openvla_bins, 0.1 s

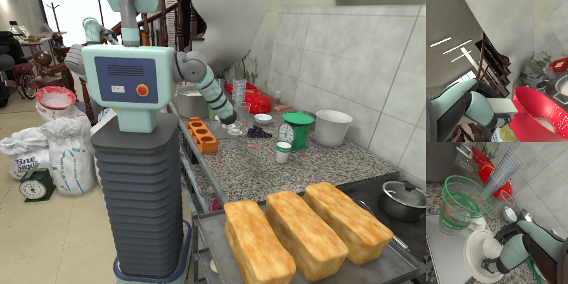R 62 -170 1567, -3 88 47, 73 -31 61, 37, tips 13 13 104, 18 64 105, 4 63 105. L -586 -592 1466, 20 55 81, -1 83 -56, 27, tips 13 -18 105, 18 -57 105, 4 -58 105. Base. Camera 731, 3 -88 -47

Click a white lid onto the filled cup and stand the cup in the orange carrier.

141 123 118 128 134 131 69 128 130 127 128 126 128 128 127 128 128 128 128 128 128 128 37 128 128 128 128 128 128 128 128 128 128 128 128
